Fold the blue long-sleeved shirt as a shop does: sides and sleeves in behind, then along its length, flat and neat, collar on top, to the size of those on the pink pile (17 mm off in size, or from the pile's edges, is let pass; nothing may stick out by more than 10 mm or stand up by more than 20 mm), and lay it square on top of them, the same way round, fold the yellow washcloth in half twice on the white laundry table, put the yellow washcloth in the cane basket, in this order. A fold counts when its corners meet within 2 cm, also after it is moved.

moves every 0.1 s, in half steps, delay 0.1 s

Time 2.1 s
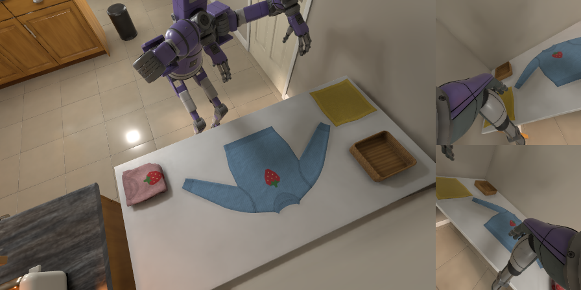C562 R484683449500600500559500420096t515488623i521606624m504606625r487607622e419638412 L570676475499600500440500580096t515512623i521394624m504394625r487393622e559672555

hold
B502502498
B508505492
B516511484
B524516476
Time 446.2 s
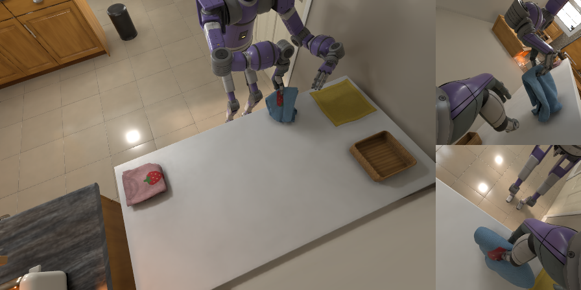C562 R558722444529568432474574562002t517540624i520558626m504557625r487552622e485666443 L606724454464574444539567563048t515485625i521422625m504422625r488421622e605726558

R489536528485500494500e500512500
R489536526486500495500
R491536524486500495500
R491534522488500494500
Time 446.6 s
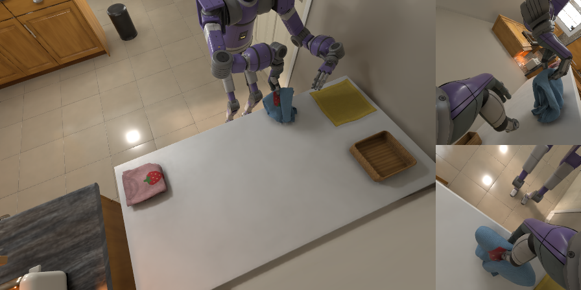C562 R556730450531558425477581554002t517540624i520558626m504557625r487552622e486669443 L606724454464574444539567563048t515485625i521422625m504422625r488421622e605727558

R490536520488500494500
R492534519485500494500
R493534518486500495500
R494534515486500495500
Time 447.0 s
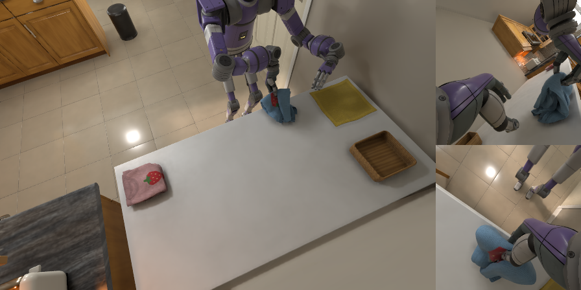C562 R555737454534549420481587545002t517540624i520558626m504557624r487552622e487675444 L606724454464574444539567563048t515485625i521422625m504422625r488421622e605727558

R494532512488500494500
R495530514488500494500
R494530512489500496500
R496530511489500496500
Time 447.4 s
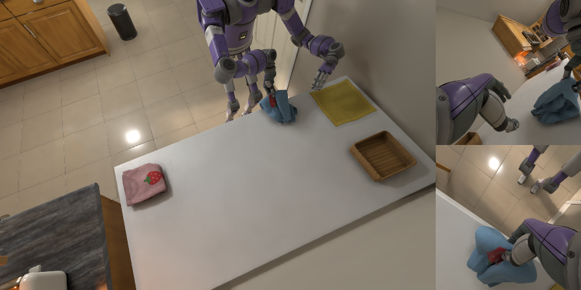C562 R553744456536540415485592537002t517540624i520558626m504557624r487552622e489681446 L606724454464574444539567563048t515485625i521422625m504422625r488421622e605727558

R496530508489500496500
R496528508489500496500
R496526508489500496500
R498524507490500497500
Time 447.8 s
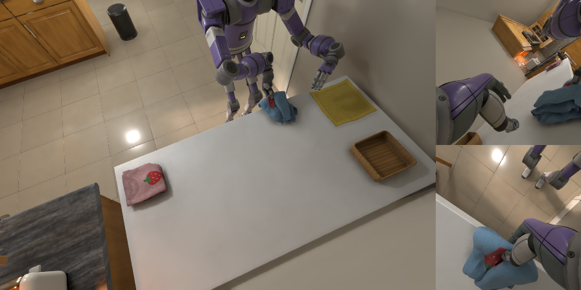C562 R553750458537531412488595528002t517540624i520558626m504557624r487552622e491686448 L606724454464574444539567563048t515485625i521422625m504422625r488421622e605727558

R496522505492500496500
R498518504492500496500
R500512503
hold
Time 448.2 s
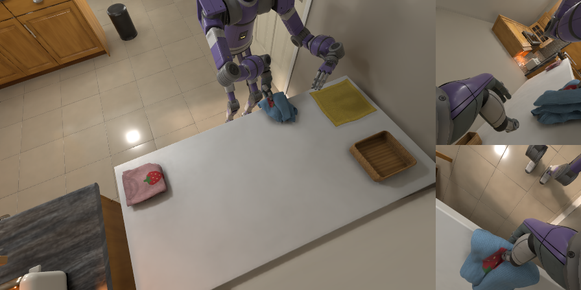C562 R552753459537526411490597524002t517540624i520558626m504557624r487552622e492690450 L606724454464574444539567563048t515485625i521422625m504422625r488421622e605727558

R500502500
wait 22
Rt503532483i499478490m501491496
Rt501518492i500487495m501495498r500503500
Rt498501499i499497498m500501500r500507499
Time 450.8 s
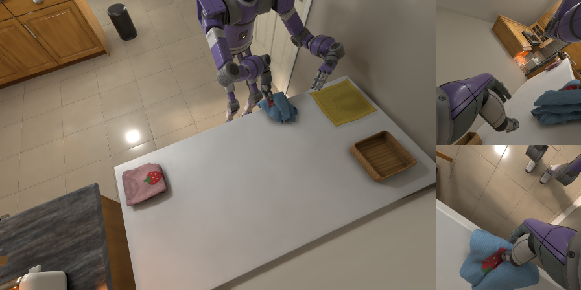C562 R552753459537526411490597524003t518539624i524558626m504557625r487553622e492690450 L606724454464574444539567563048t515485625i521422625m504422625r488421622e605727558

Rt497495501i496501500m500501501
Rt497492501i498504500m500505501r500508500
R500500500500498500500i499502499m500502500r500504500
Rt499492499i499506499m500506499r500505500
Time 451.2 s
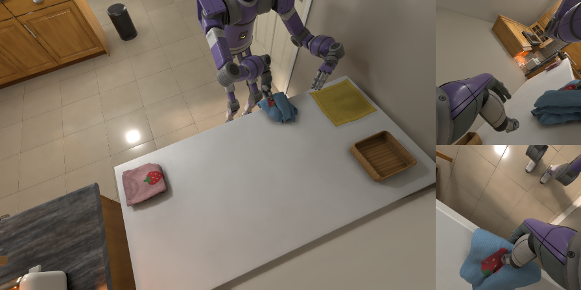C562 R552753459538526411490597524014t515532625i521561626m504561626r487561622e492690449 L606724454464574444539567563048t515485625i521422625m504422625r488421622e605727558

Rt499496500i500501500m500501500r500501500
Rt500492499i500505500m500505500r500505500
R500498500t500497500
Rt501497500i500506500m500506500r500507500
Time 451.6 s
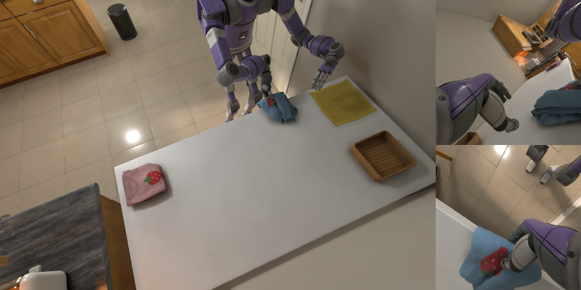C562 R552753459538526411490597524026t514525624i521566625m504566625r487566621e492690449 L606724454464574444539567563048t515485625i521422625m504422625r488421622e605727558

hold
Rm500502500r500503500
Rt500498500i500503500m500502500r500502500
R500500503t500497500i500503500m500503500r500503500
hold
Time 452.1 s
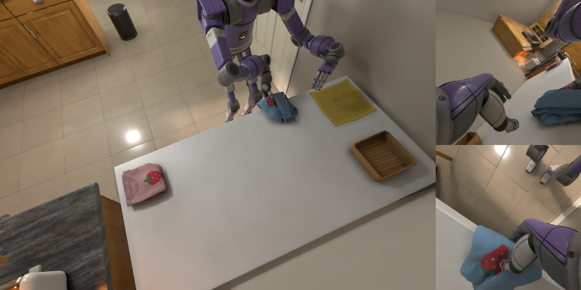C562 R552753459538526411490597524031t515524624i521570625m504570625r487570622e492690449 L606724454464574444539567563048t515485625i521422625m504422625r488421622e605727558

hold
Rt500498500i500503500m500502500r500502500
R500498500t500497500i500503500m500503500r500503500
Rm500502500r500502500
R498498501t500495500i500504500m500504500r500504500
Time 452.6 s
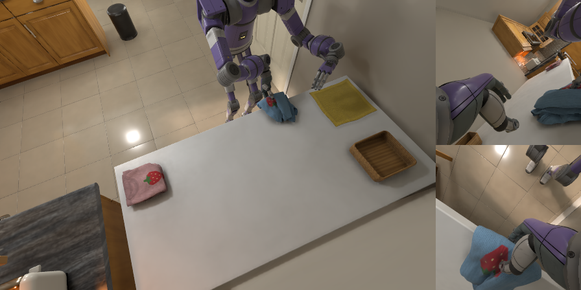C562 R552753459538526411490597524039t515520624i521574625m504574625r487575622e492689449 L606724454464574444539567563048t515485625i521422625m504422625r488421622e605727558

R498500504t500497500i500502500m500502500r500502500
R498500504t500495500i500505500m500505500r500505500
R498500504t500498500i500502500m500502500r500502500
R498500507t500496500i500504500m500504500r500504500
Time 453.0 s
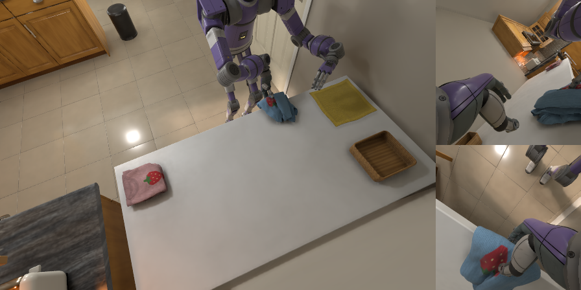C562 R552753460538526411490597524048t515516624i521578625m504578626r487579622e492690450 L606724454464574444539567563048t515485625i521422625m504422625r488421622e605727558

R496500511t500498500i500502500m500502500r500502500
R495500514t500496500i500504500m500503500r500504500
R494500515t500498500i500502500r500502500
R493500518t500497500i500503500m500503500r500503500
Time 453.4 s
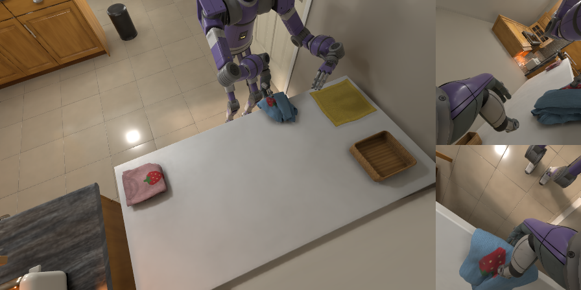C562 R551753462538526411490597524054t514512624i521582625m504581626r487582622e493691450 L606724454464574444539567563048t515485625i521422625m504422625r488421622e605727558

R493500518
R492500516t501497500i500503500m500503500r500503500
R492500516
R493500518t500497500i500502500m500502500r500502500
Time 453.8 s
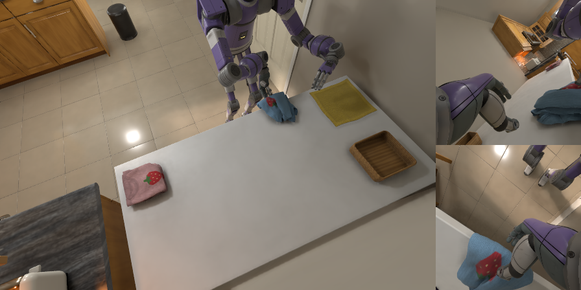C562 R549753467538526411490597524061t515509624i521585625m504585626r487585622e494693451 L606724454464574444539567563048t515485625i521422625m504422625r488421622e605727558

R493500518t500498500i500502500m500502500r500502500
R494500515t500498500
R492500513t500498500i500502500m500502500r500502500
R491500514
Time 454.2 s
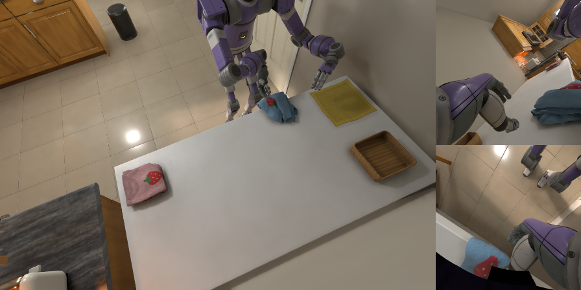C562 R548753470538526411490597524065t515507624i521587625m504587625r487587622e495694452 L606724454464574444539567563048t515485625i521422625m504422625r488421622e605727558

R491500514t500498500i500502500m500502500r500502500
R491500514
R491502514t500498500i500502500m500502500r500502500e508502504
R491500514
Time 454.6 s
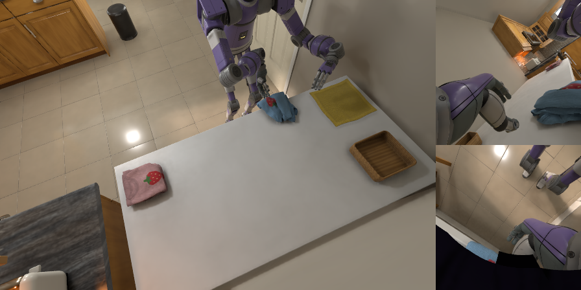C562 R546753473538526411490597524068t515505624i521588625m504588625r487589622e495695453 L606724454464574444539567563048t515485625i521422625m504422625r488421622e605727558

R491500512
R493500508
R498500504
hold
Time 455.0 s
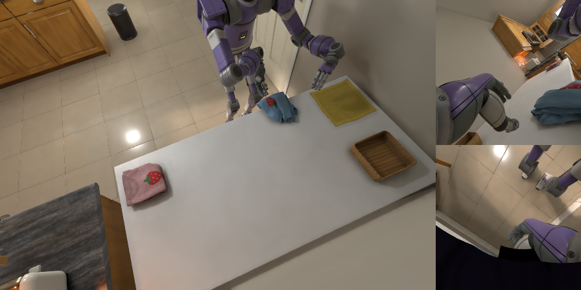C562 R544753475538526411490597524070t515504624i521589625m504589625r487590622e496696453 L606724454464574444539567563048t515485625i521422625m504422625r488421622e605726558

hold
R497500500500502487500t500498500i500502500m500502500r500502500 L492504509497496500500t500502500i500497500m500498500r500497500
R494500499502504473500t500497500e464516499 L483506518496494501500
R494500499503504468500i500503500m500503500r500503500 L480508523494492502500t500505500i500495500m500495500r500495500
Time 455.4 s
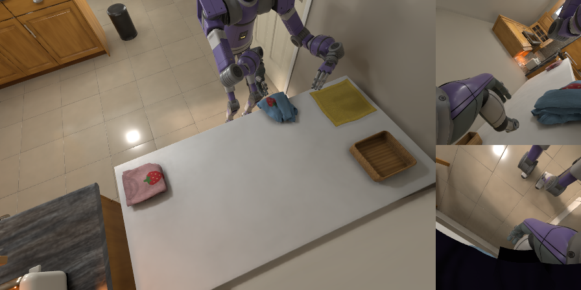C562 R544753475539523411500597525073t515503624i521591625m503591625r487591622e492698453 L604725456465573442538568563051t515486625i521420625m504420625r488419622e603728561

R493500498502506466500t500498500 L480508523495492504500t500502500i500498500m500498500r500498500
R493500498502506466500t500498500i500502500m501503500r501502500 L480510520495492504500t500505500i500496500m500495500r500496500
R494500499502504466500t500497500i500502500r501502500 L480508520496492501500t500502500i500498500m500498500r500498500
R494500499500504467500i500502500m500502500r500503500e456520506 L480508520496492501500t500506500i500495500m500495500r500495500
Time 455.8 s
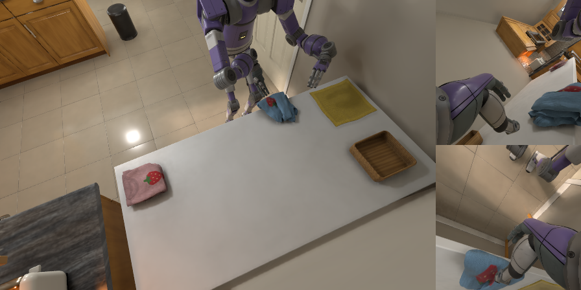C562 R543752475540514409526593526079t515500624i521593625m504594625r488594622e485700453 L600727461468570437533571562059t515490625i521416625m504416625r488415622e596731569

R494500499502504466500t500498500i500503500m500502500e446530511 L480508520495492504500t500502500i500498500m500498500r500498500
R493500498501504464500t500498500m500503500r500502500e438532514 L479510519495492504500t500506500i500495500m500495500r500495500
R492500499501504464500t500498500i500503500m500503500r500502500e439530519 L479510519494492502500t501503500i500497500m500497500r500497500
R493500498502506466500t500498500r500503500e440528523 L479510519494492502500t501506500i500494500m500494500r500494500
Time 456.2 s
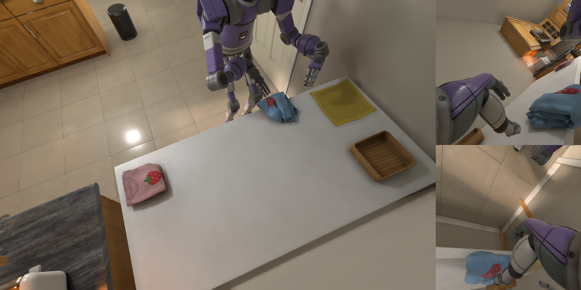C562 R541752474539505408550583525084t515497624i521597625m504597626r488597622e472707456 L595729465471567432527574561069t515495625i521411626m504411625r488411622e588733575

R493500498503504465500t500498500i500502500m500502500e439526526 L480510520496492501500t500503500i500497500m500497500r500497500
R492498496506500465500e437516520 L481510517496492501500t500505500i500495500m500495500r500495500
R492498496510496467500e435506517 L479510519495492504500r500497500
R491498494513494468500 L479510516495492504500t500505500i500495500m500495500r500495500
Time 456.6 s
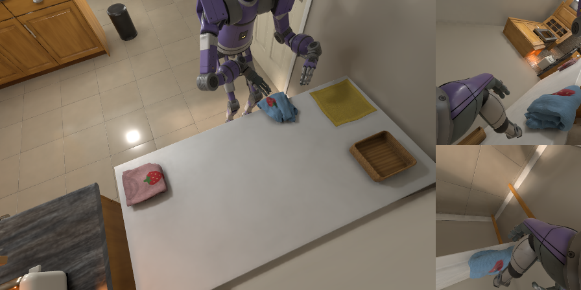C562 R540751474538500407568568528088t515495624i521599625m504598626r487599622e458710461 L591731468474565428523576560078t515500625i521407626m504407625r487406622e579734581

R491498494514492472500e448486507 L481508515494494502500e468498524
R493500498509494483500e464492505 L489506508496496501500e513484533
L497502502e557470539
Le578462536
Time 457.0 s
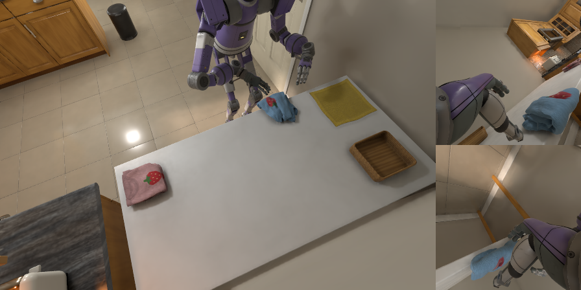C562 R538751473542500409577553536088t515495624i521599625m504598626r487599622e451709462 L588732471476562425520579559086t515504625i522403626m504403625r487402622e582731588

Le577458529
Le574456521
Le567458515
R500500500 Le559460508
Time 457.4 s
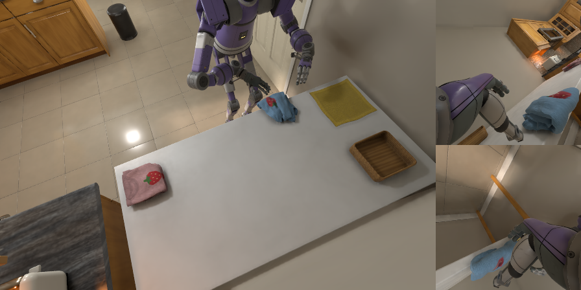C562 R538751473542500409577553535088t515495624i521599625m504598626r487599622e451709462 L588732471476562425520578559086t515504625i521403626m504403625r487402622e598722593

Le549464505
Le541468501
Le534472499
Le529476498
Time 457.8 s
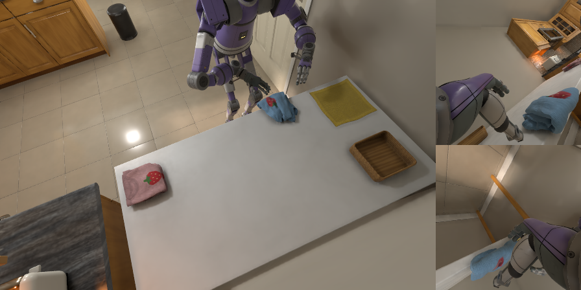C562 R538751473542500409577553535088t515495624i521599625m504598626r487599622e451709462 L588732471476562425520578559086t515504625i521403626m504403625r487402622e607714593

Le526480498
Le523482497
Le520482497
L500498500e516484498
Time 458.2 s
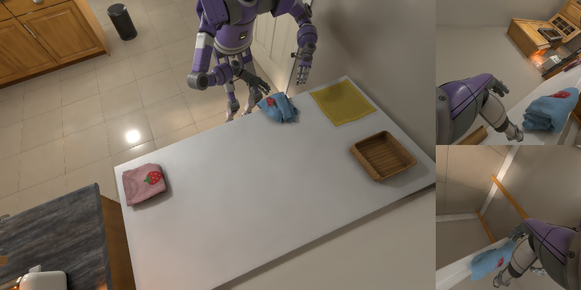C562 R538751473542500409577553535088t515495624i521599625m504598626r487599622e451709462 L588732471476562425520578559086t515504625i521403626m504403625r487402622e612710592

R499500498502498496500 L497502502t500501500i500499500m500498500r500499500e507492500
R496498498509496483500 L489506508496496501500e483510511
R491498494514492472500e452490514 L482508513494494502500r500499500e459526522
R488498494516490468500e443490518 L479508516492494503500e445534524
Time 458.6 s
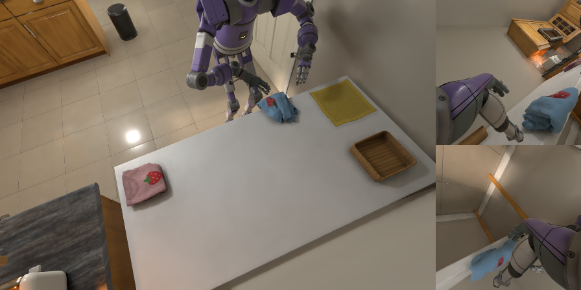C562 R538751473544501410580545539088t515495624i521599625m504598626r487599622e446707463 L587733472477561424518579558088t515505625i522402626m504401625r487402622e609712595

R486498495519490468500 L477510515491494502500e443532524
R489498496519490468500 L478512514491492502500e439530522
R491498494517490469500 L479512516491494502500e437528520
R491500494517490467500 L478512517491494502500e435526520
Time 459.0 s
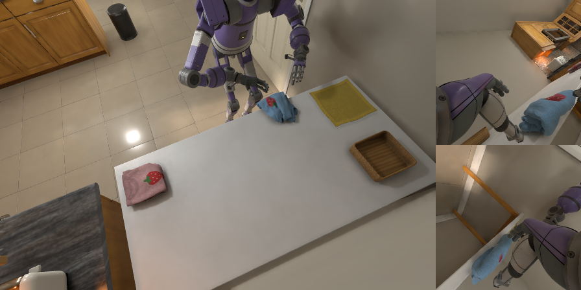C562 R536750472550501414585519550088t515495624i521599625m504598626r487599622e438704465 L582735475480555419514583553088t515505625i522402626m504401625r487401622e596719599

R490500493519492468500 L478510514493494500500e437522516
R491498494520496470500 L480510513493494500500e437518513
R491500494523500470500 L480512513491492502500e436516511
R492502496523500470500 L478512511492494503500e439514509
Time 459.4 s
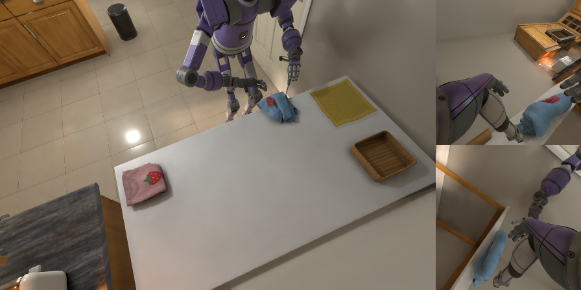C562 R534750470555501416583491554088t515495624i521599625m504598626r487599622e437704465 L578737478484550415511587549088t515505625i522402626m504401625r487401622e582723602

R492500496523498470500 L478512511492494503500e439512506
R492500496523500470500 L480512510491494502500
R492500496524500472500 L482512509493494500500
R494500495524500472500 L483512508493494500500
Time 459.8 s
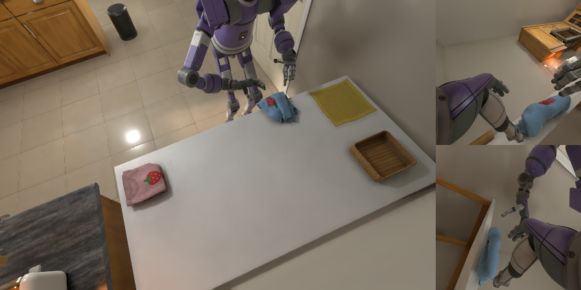C562 R532750470556504417578463551088t515495624i521599625m504598626r487599622e438707466 L573739480487544411507590544088t515505625i522402626m504401625r487401622e569725603

R494502495523500470500 L485512507491494502500
R493502498523500470500 L486514505492494503500
R495500496524500472500 L487512502492494503500
R495500496522500473500e515514503 L488512501494494502500
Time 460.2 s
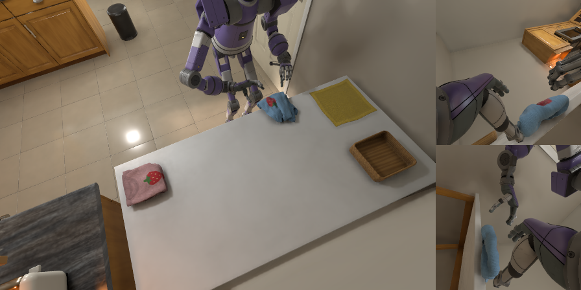C562 R530751469557506418566438542088t515495624i521599625m504598626r487599622e441710468 L570742482491539408504592538088t515505625i522402626m504401625r487401622e558726602

R495500496523500475500 L490512500494494502500
R496500495526500475500 L490514500492494503500
R496500495526500475500 L490512500492494503500
R495502496526500475500 L492512499492496503500
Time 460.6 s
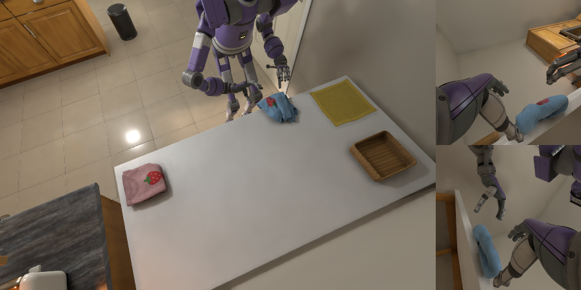C562 R529751468559510420552419528088t515495624i521599625m504598626r487599622e443713470 L568744482495533406500594533088t515505625i522402626m504401625r487401622e550727599

R496502495525500476500 L492514499492496503500
R498500497525498476500 L493514500492494503500
R498500497526498478500e495514519 L493514500494494502500
R496502495526500478500 L493514500494494502500e489504488
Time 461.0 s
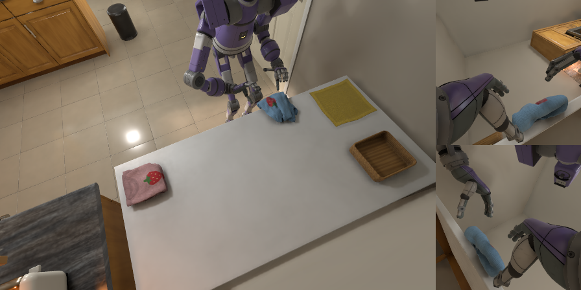C562 R529751467563515423534406509088t515495624i521599625m504598626r487599622e443716473 L566747482499527404497596527088t515505625i522402626m504401625r487401622e544728596

R496502495526500478500 L494514499492494503500e494504489
R499500496523500477500 L494512499492494503500e494504489
R499500496523500477500 L493512498494494502500e494504489
R499502496524500479500 L493514498494494502500e496506488
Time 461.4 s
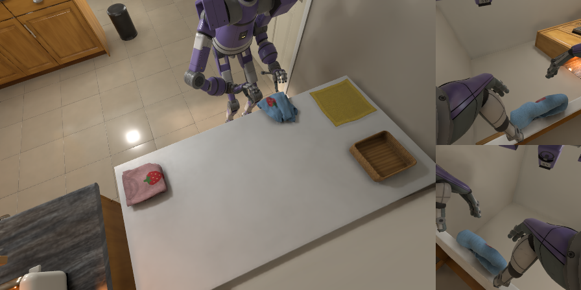C562 R528751466565518426519402493088t515495624i521599625m504598626r487599622e444718475 L565750482502522403494597522088t515505625i522402626m504401625r487401622e543729593

R500502497521500481500e497510512 L496512498494496502500e497506490
R499500498512500489500 Le498502494
hold
L500500500
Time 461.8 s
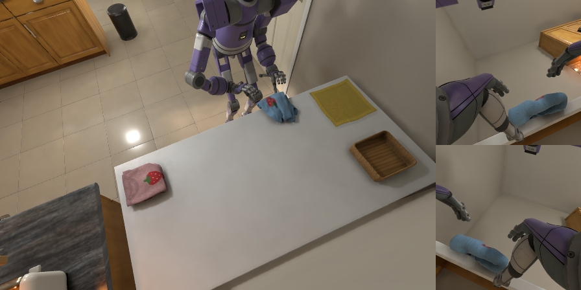C562 R528752466567519429508402481088t515495624i521599625m504598626r487599622e444719476 L564752481504519402492598519088t515505625i522402626m504401625r487401622e543730591

hold
R503500498 L500500497
R508498491 L503498490m500501500e510504497
R513496488i500499500m500499500 L505498484m501500500e515508493
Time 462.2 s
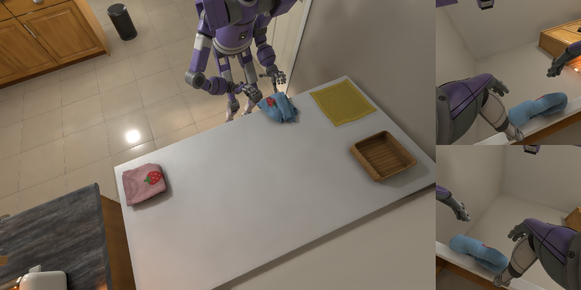C562 R529751465567519429508402481088t515495624i521599625m504598626r487599622e444719476 L565751480504519402492598519088t515505625i522402626m504401625r487401622e543730591

R515496483t500501500r500499500 L506498478t500494501i499503501m500502500e512508489
R515496483t500502500m500500499 L505498476t501500500i499500500m501500500r500501500
R514496482t500501500m500499500 L505500476t500493501i500504501m500502500
R515496481t500501500r500498500 L506500478501500502500t500501499i500501499r500502500
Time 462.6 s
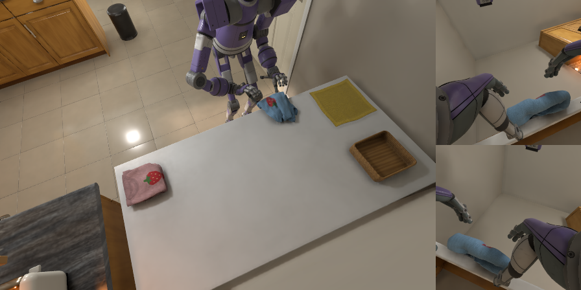C562 R532751461567519429508402481086t515497624i521598625m504598625r487598622e446719475 L566751475504519402492598519084t515502625i521403626m504402625r487402622e545732588

R515496481i500499500r500499500 L506498478t500495501i500502500m500502500e512508486
R515496481t500502500i500497500m500497500r500497500 L505500476t500504499i500497499m499500500r500500499e516508488
R515496481t500506501i500497501m500498500r500498500 L505502476t500501500i500499500m500501500r500502500e511508484
R513496480t500501500i500499500m500499500r500499500 L503500478t500490501i500506501m500503500r500503500e507508482
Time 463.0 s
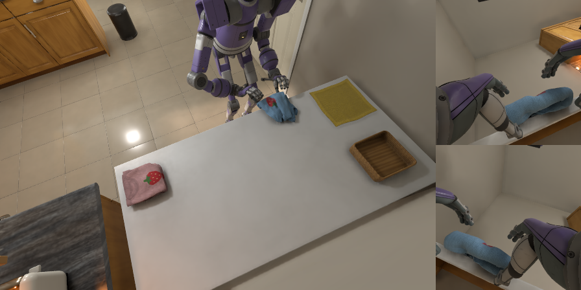C562 R536750456567519429508402482080t515500625i521595626m504595625r487595622e448718473 L567751469504520402492598519083t515502625i521403626m504404625r487404621e548734584

R511496482t500503500i500499500m500499500r500498500 L503500480t500499500i500503500
R512498483t500512501i500493501m500496500r500497500 L503502480t500497500i500502500m500501500r500503500
R512498483t500501500i500499500m500497500 L504502482t500507499i500496499m500501500r500501500
R509496486t500502500i500497500m500495500r500496500 L503502485t500500499i500503500m500505500r500504500
